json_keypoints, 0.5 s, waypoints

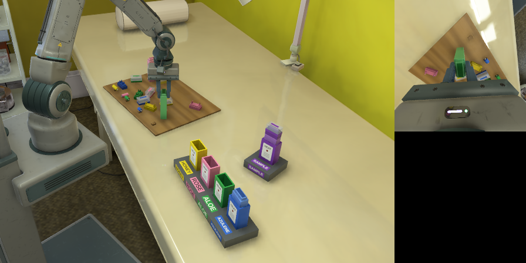R 478 -53 110, 0 0 -100, -74 67 0, 23. Base. Camera -377 -1025 886, 59 55 -59, 70 -71 4
{"arm": {"points": [477.6, -52.5, 230.3, 493.9, -67.5, 110.4, 461.9, -38.3, 110.2]}, "base": [0.0, 0.0, 0.000]}

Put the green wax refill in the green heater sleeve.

{"arm": {"points": [452.8, -114.1, 299.5, 469.0, -127.4, 179.7, 438.0, -101.7, 179.4]}}
